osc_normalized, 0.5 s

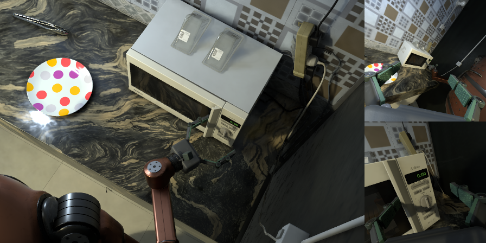R 258 -736 172, 29 -95 -4, -96 -30 0, 138. L 432 81 386, 2 -100 -7, -95 -4 32, 138. Camera -193 -360 1601, 34 -17 -92, -28 -96 7

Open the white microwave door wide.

[-0.127, 0.252, 0.002, 0.004, 0.008, -0.178, -1.00, -0.002, -0.018, 0.000, 0.000, 0.000, -0.007, -1.00]
